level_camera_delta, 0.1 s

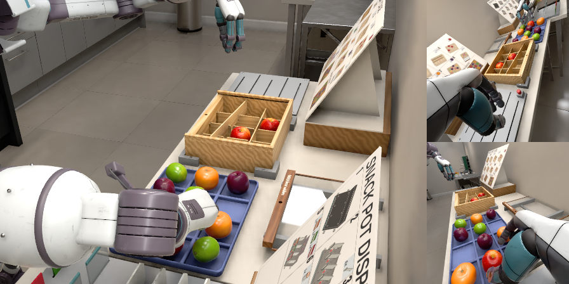R -78 585 694, -33 81 49, 83 0 55, 37, tips 21 19 153, 21 98 155, 9 54 93. L 42 499 1459, 0 100 0, -45 0 89, 16, tips 22 -40 153, 34 -76 155, 9 -76 154. Base. Camera 1459, -1 50 86, 100 1 0

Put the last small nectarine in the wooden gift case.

R493522508500500500506t500496500i500504500m500501500 L500500500t500500500i500500500m500499500
